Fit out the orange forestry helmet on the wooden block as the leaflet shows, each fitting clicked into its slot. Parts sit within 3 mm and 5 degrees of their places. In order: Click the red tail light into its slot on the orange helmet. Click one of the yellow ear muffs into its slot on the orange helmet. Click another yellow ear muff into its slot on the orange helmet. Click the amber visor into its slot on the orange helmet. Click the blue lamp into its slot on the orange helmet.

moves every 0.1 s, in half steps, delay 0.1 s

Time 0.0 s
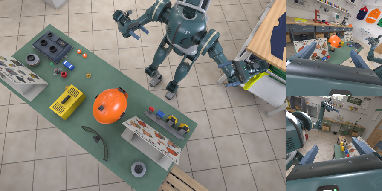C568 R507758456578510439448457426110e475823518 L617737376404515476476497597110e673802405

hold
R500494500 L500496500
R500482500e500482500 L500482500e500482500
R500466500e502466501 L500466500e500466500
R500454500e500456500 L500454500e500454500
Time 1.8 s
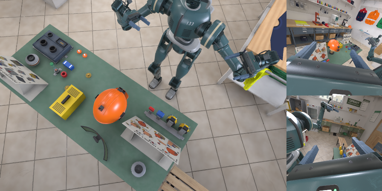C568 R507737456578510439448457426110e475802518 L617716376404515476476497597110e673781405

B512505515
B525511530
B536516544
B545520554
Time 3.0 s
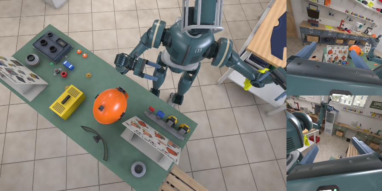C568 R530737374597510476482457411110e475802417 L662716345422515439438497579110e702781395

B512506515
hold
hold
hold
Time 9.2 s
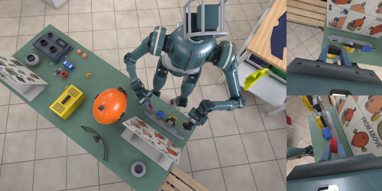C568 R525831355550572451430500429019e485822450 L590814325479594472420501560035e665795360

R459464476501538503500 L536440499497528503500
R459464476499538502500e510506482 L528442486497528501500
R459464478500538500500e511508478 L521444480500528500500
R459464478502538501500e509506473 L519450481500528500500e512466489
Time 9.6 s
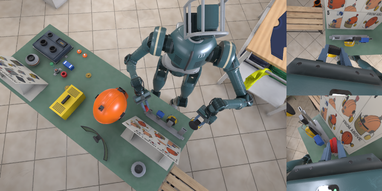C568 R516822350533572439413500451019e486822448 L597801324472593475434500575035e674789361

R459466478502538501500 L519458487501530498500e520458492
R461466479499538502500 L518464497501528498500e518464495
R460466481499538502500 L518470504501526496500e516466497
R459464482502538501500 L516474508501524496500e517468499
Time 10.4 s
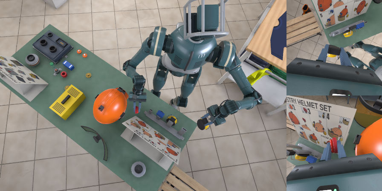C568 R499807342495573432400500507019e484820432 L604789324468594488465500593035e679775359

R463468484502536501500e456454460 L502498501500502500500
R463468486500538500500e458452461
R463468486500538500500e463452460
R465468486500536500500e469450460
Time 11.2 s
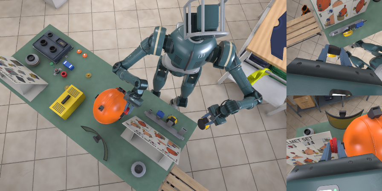C568 R482793336459574446420500560019e469800415 L605788324468594488466500594035e680775359

R469478492500536500500e483446469
R472478491500536500500e473424474
R472480491500536500500e467404479
R470482494500538500500e472402482
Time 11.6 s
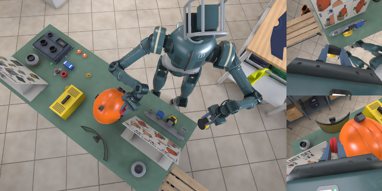C568 R476788334446574459440500580019e464786409 L605788324468594488466500594035e680775359

R470484494500538500500e483410482
R472484495500538500500e494418479
R472486495500538500500e500426481
R474488496500536500500e507430477
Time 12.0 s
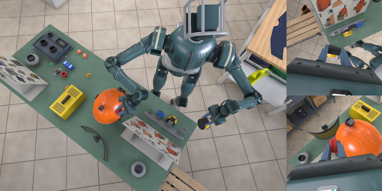C568 R469785333436573476465500594019e460767404 L605788324468594488466500594035e680775359

R476488496500536500500e512436477 Le500502500
R476488496500538500500e516444476 Le500502500
R476488496502538501500e521452473
R478490497501536503500e523454476
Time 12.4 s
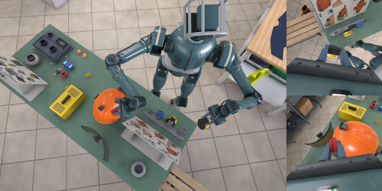C568 R464782332432574495493500600019e462753400 L605788324468594488466500594035e680775359

R478490497499536502500e525456475
R478490497499538502500e527464475
R480492498499538502500e530470472
R480494498501538503500e535472471
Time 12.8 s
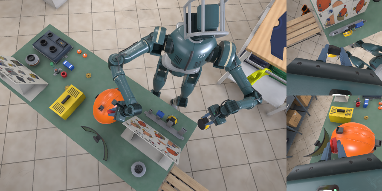C568 R459780332433573515522500598019e468744394 L605788324468594488466500594035e680775359

R480494496502536501500e534482473
R482494496500534500500e535486471
R484496499501530503500e534488473
R486496498501524503500e531492476 L499500502
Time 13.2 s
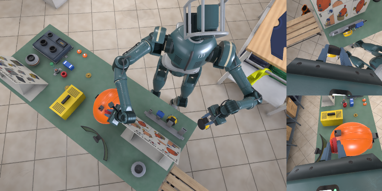C568 R455778331439572533547500588019e475739388 L605788324468594488466500594035e680775359

R492498498500518500500e523500482
R496500499e511500491
R498500499499502502500
hold
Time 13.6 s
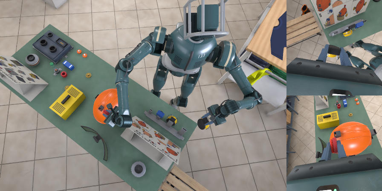C568 R453778331443572539556500583019e480738384 L604788324468594488466500594035e680775359

R499500502500500500500
R497500503
R485500514
R468502525e475486524
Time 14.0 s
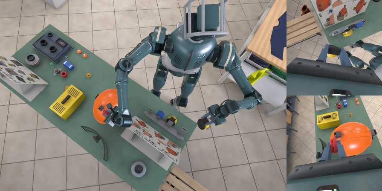C568 R452778331443572539556500583019e480738384 L605788324468594488466500594035e680775359

R453502535500502500500e470482534
R449504540
R458512532498502499500
R472518520
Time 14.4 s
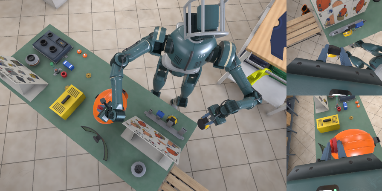C568 R443779339443572539557500582019e473736391 L605788324468594488466500594035e680776359

R488524511
R497526503
R500528500
R502528501
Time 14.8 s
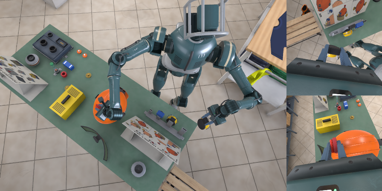C568 R440784341443572539557501582019e470737394 L605788324468594488466500594035e680775359

R501528503
R499528502
R499534502
R499534502
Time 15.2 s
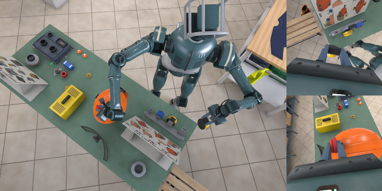C568 R440787341442572539557502582019e470739393 L605788324468594488466500594035e680775359

R499534502
R499534502503500497500
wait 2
R499516502
R499502502
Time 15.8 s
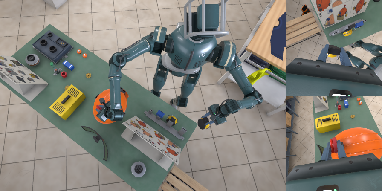C568 R440787341442572539558503582019e470740393 L605788324468594488466500594035e680776359

R499494502
R499490502
hold
R502494501500500500500
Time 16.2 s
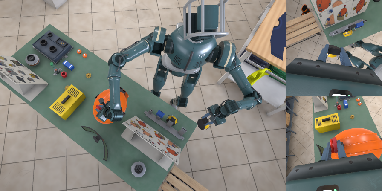C568 R440787341443572539558501582019e469739394 L604788324468594488466500594035e680776359

hold
R500496500
R500496500500500500523
hold
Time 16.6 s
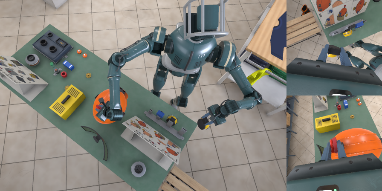C568 R440786341443572539558501582019e469739394 L604788324468594488466500594035e680775359

hold
hold
hold
hold
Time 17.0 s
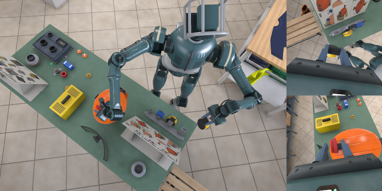C568 R440786341443572539558501582042e469739394 L605788324468594488466500594035e680775359

R503498499
R513484492
R527470482
R542462476502498501500
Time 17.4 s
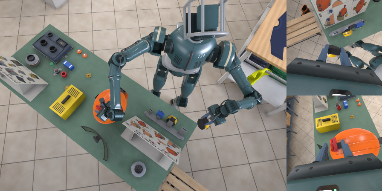C568 R442783340443572539558501582042e470738393 L604788324468594488466500594035e680775359

R552468475502492501503
R565502481501482503500
R577536490501470503505
R582556495501466503500
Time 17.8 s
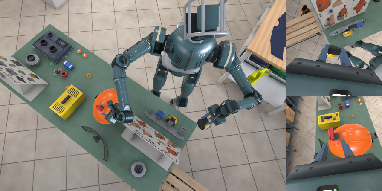C568 R455781335438571534549501587047e475736389 L605788324468594488466500594035e680775359

R583558496501464503500
R585556496503464503500
R590554500503464503505e519508481
R592546501501464504500e523502480
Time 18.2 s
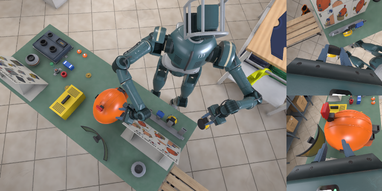C568 R473793333429568517524501597051e475738388 L604788324468594488466500594035e680775359

R591538505501464504500
R596532508501464504500
R600528510501464504505
R602520510501464504500e552492469
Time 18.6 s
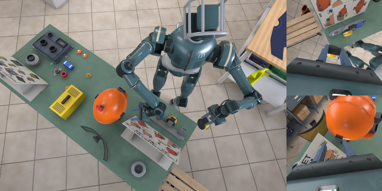C568 R494801334424565497496501600056e482739383 L604788324468594488466500594035e680775359

R603516513499464504500e562478470
R603516515499464504500e564486471
R602520517499464504500e569502470
R600522516499464504500
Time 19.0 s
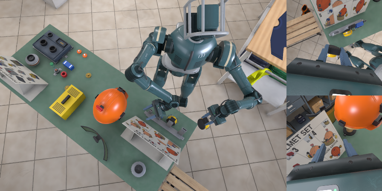C568 R516805337425561475469500595057e494737376 L605788324468594488466500594035e680775359

R603524515499464504503
R604526515497464503500
R603528515497464503500
R603530515497464503500
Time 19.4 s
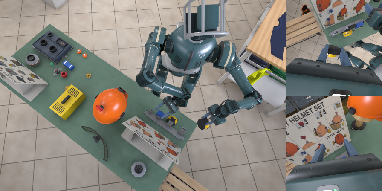C568 R539811340432558455445500583060e510740370 L605788324468594488466500594035e680775359

R602532517497464503500
R598530515497464503500
R588528514497468503500
R566522509497476501500
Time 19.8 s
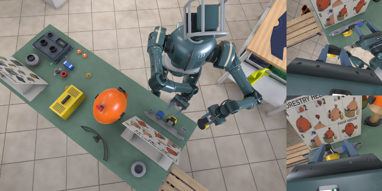C568 R561817343445555437425500566060e527746367 L605788324468594488466500594035e680775359

R546516507498484499500
R524508504500492500500
R508502502500496500500
R500500500
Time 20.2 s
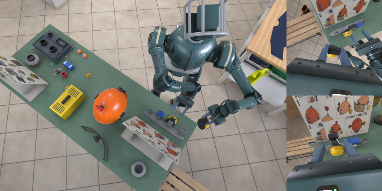C568 R569820344451554431418499558060e536749368 L605788324468594488466500594035e680775359

hold
hold
hold
R489510482500502500500
R480520466500504500497e488502498
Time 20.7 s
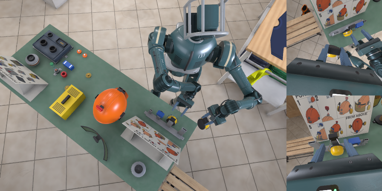C568 R569820344452554431418500557060e536749368 L605788324468594488466500594035e680775359

R475524460
R476524463e476520496
R477526467e466534495
R480522472501500498500
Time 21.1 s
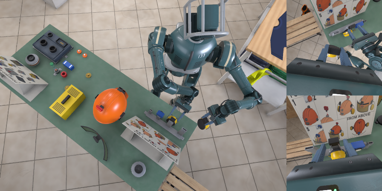C568 R564825336450554432419499559057e532751367 L605788324468594488466500594035e680775359

R488512486
R497504495
R502500501
R502500501500500500460
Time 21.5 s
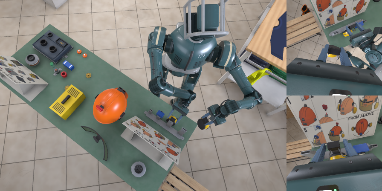C568 R561828332451554432419500559057e528754367 L605788324468594488466500594035e680775359

R500500500500500500460
R500500500500500500460
R499500502500500500460
R499500502500500500463
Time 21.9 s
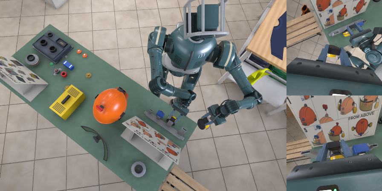C568 R561828332451554432419500559037e529754367 L605788324468594488466500594035e680775359

hold
hold
hold
R500482500
R500466500
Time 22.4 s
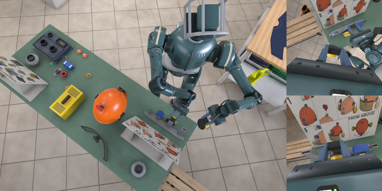C568 R561828332451554432419500558035e528754367 L605788324468594488466500594035e680775359

R500452500
R501450503
R509448518500498500500
R516450535501494498500
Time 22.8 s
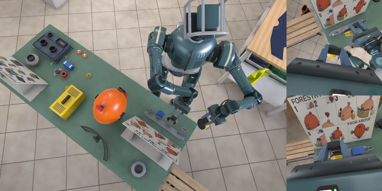C568 R562818333451554432419500559035e526749367 L604788324468594488466500594035e680775359

R508440540503484497500
R495428534508474496500
R487416519508468494500e429422525
R488412504508466494500
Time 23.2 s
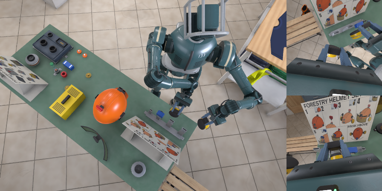C568 R563804341462558428411500546035e521739369 L605788324468594488466500594035e680775359

R489410494508464496500
R485410489507466498500
R473412485503466499500
R463420486501466498500e395466569
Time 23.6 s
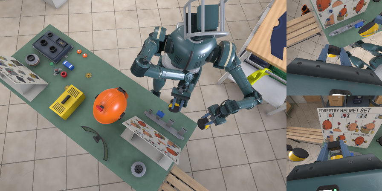C568 R560785340483563424402500522035e502724378 L605788324468594488466500594035e680776359

R456428488498466499500e393478576
R455438489496470499500e404494576
R462454494496478499500e428504560
R470468494496484501500
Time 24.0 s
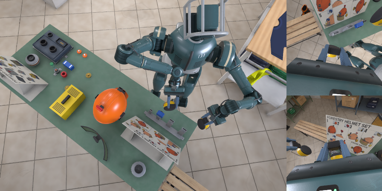C568 R550770338501562422400501499035e480720393 L604788324468594488466500594035e680776359

R484484497497492501500
hold
hold
hold
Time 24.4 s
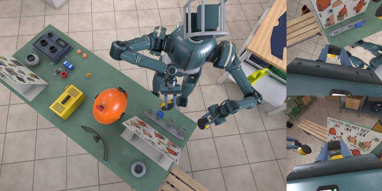C568 R547767338505561421400500493035e473721399 L605788324468594488466500594035e680775359

hold
B499497496
B498492490
R497500501 B496486483
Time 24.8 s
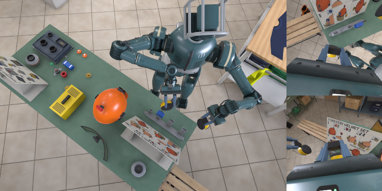C568 R546767338504561421400500494035e472721400 L603789324468594489467500594035e679775359

B495480477
B494476471
B492472466
B491469462
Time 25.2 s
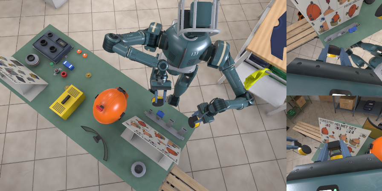C568 R530767346498561421400500502035e462721411 L586788327467594491474500597035e666775356

B491466458
B490465457
B490465457
B490465456
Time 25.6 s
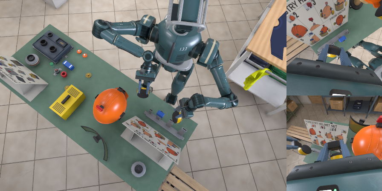C568 R504767361488561422401500515035e446721433 L557789335467594495486500599035e641775354

B491466458
B491468460
B492471464
B493475470
